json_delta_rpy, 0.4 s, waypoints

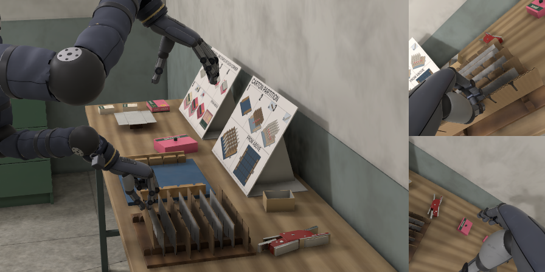R 558 -69 463, 0 0 -100, 100 0 0, 96, tips 15 -12 123, 21 106 124, 4 106 125, -13 107 122, -28 104 102. L 461 108 101, 17 3 -98, -97 -16 -17, 0, tips 15 -41 124, 24 -54 125, 6 -54 125, -10 -40 64, -21 -39 57. Base. Camera 509 -1454 789, 6 95 -31, 100 -7 -1

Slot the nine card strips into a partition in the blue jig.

{"right": {"position": {"x": -0.1, "y": 0.0, "z": 0.1}}, "left": {"position": {"x": -7.8, "y": 55.7, "z": 43.6}, "rotation": {"roll": 0.1, "pitch": 0.1, "yaw": 0.0}, "thumb": {"thumb_x": 1.8, "thumb_y": -15.2, "thumb_z": -6.3}, "index": {"index_x": -2.0, "index_y": 8.8, "index_z": -3.7}, "middle": {"middle_x": -0.8, "middle_y": 7.4, "middle_z": -3.4}, "ring": {"ring_x": 0.1, "ring_y": 0.1, "ring_z": -4.3}, "little": {"little_x": 0.5, "little_y": -0.1, "little_z": -2.8}}, "base": {"forward": 0.1, "left": 0.0, "turn_left": 0.0}}
